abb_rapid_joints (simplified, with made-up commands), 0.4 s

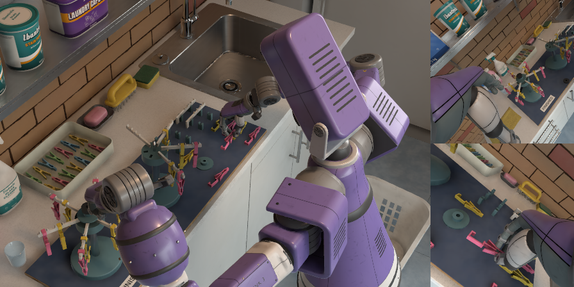R joints 47 77 -57 112 49 -47 41, 433 -335 66, 0 0 -100, 100 8 0, 7, tips 15 36 124, 24 59 125, 6 58 125, -10 41 58. L joints 91 82 -29 101 102 -105 1, 329 399 449, 0 0 -100, -92 39 0, 90, tips 15 6 124, 23 -99 125, 6 -99 125, -10 -40 66. Torso joints 533. Base. Camera -263 1072 1477, 35 -65 -68, -88 -48 1
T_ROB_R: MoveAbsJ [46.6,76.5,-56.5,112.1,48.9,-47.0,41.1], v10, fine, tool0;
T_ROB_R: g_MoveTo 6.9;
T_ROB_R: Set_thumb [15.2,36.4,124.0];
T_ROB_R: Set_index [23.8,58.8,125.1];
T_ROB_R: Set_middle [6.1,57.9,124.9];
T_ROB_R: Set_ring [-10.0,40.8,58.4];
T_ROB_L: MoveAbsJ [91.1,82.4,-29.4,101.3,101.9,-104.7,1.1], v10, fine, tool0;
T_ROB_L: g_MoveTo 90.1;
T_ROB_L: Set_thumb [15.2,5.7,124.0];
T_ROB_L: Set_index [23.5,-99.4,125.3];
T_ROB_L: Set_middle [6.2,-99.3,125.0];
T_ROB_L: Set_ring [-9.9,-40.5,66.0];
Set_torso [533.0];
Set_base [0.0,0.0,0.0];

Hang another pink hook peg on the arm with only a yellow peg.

T_ROB_R: MoveAbsJ [47.2,77.0,-56.1,112.7,50.0,-47.8,40.6], v20, fine, tool0;
T_ROB_R: g_MoveTo 0.0;
T_ROB_R: Set_thumb [16.2,50.3,119.1];
T_ROB_R: Set_index [22.7,52.2,123.0];
T_ROB_R: Set_middle [5.7,52.0,122.5];
T_ROB_R: Set_ring [-10.0,41.7,56.7];
T_ROB_L: g_MoveTo 90.2;
T_ROB_L: Set_thumb [15.2,5.6,124.0];
T_ROB_L: Set_index [23.5,-99.0,125.7];
T_ROB_L: Set_middle [6.1,-99.6,125.7];
T_ROB_L: Set_ring [-9.8,-40.6,66.3];
Set_base [0.0,-0.1,0.0];
